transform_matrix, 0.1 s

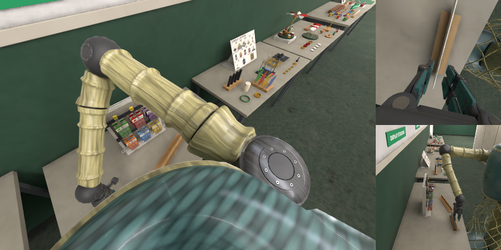R 445 144 130, 1 -1 -100, -100 -4 -1, 30. Base. Head -43 54. Camera 104 -50 937, 43 -41 -80, -68 -73 0
matrix: 0.045 -0.999 0.006 0.445 -0.999 -0.045 -0.009 0.144 0.010 -0.006 -1.000 0.130; gripper: 0.030
base: 0.000 0.000 0.000
head: -0.753 0.936

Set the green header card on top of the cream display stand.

matrix: 0.085 -0.996 0.011 0.445 -0.996 -0.085 -0.005 0.144 0.006 -0.010 -1.000 0.118
